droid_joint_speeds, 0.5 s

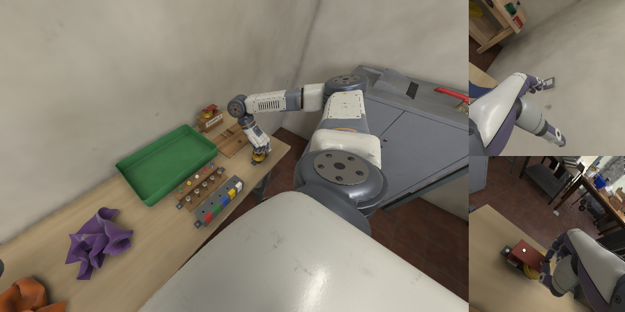R joints 75 79 -95 103 95 -107 -160, 334 -467 68, 0 -1 -100, -100 -9 0, 2, tips 18 35 106, 18 58 108, 7 45 63, -10 42 56, -22 41 51. L joints 72 2 23 128 -37 -98 78, 468 480 592, 98 19 9, 16 -94 29, 96, tips 15 12 123, 21 -106 124, 4 -106 125, -13 -107 122, -28 -104 102. Torso joints 688. Base. Head -47 51. Camera 102 -56 594, 43 -47 -77, -73 -68 0

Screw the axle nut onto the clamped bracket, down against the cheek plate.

[-0.04, -0.01, -0.02, -0.02, -0.02, 0.05, -0.01, 1.00, 0.000, 0.000, 0.000, 0.000, -0.003, -0.002, 0.000, 0.000, 0.000, 0.001, 0.002, -0.002, 0.000, 0.000, 0.000, 0.00, 0.00, 0.00, 0.00, 0.00, 0.00, 0.00, 0.00, 0.000, 0.000, 0.000, 0.000, 0.000, 0.000, 0.000, 0.000, 0.000, 0.000, 0.000, 0.000, 0.000, 0.000, 0.000, 0.000, 0.000, 0.000, 0.000, 0.00, 0.00]
